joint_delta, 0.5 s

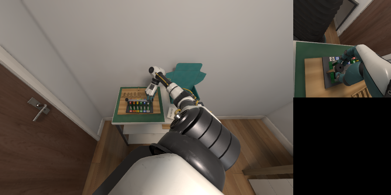R joints 19 48 71 81 -106 -103, 365 -474 123, 0 0 -100, -11 99 0, 24, tips 15 26 124, 25 64 125, 7 66 125, -10 43 56, -22 41 51. Torso joints 457. Base. Head -47 49. Camera 45 -63 753, 44 -48 -76, -74 -68 0

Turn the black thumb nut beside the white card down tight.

R508494494486484491495t500504501i500499500m500496501r500497510l501498508 B500500500
